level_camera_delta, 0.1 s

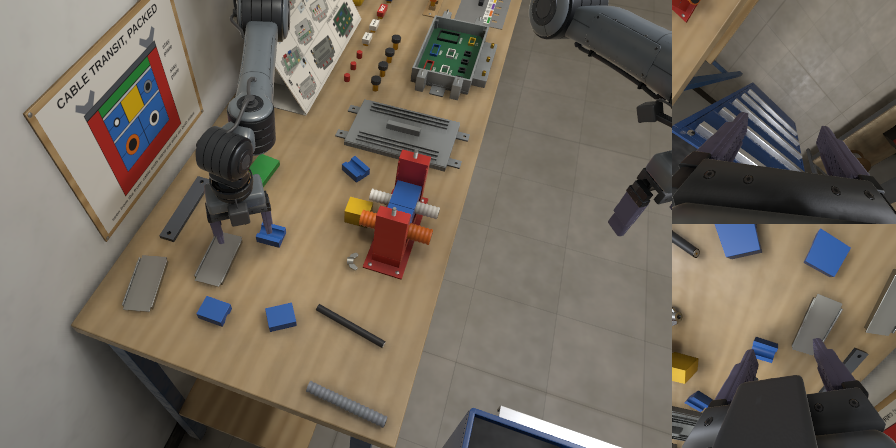R -169 799 556, 0 100 2, -97 0 -25, 78. L 459 617 453, 0 100 0, 96 0 27, 94. Base. Camera 894, 0 81 58, 100 0 0

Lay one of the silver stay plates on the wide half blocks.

R464516495498536500500 L500500500 B500500500
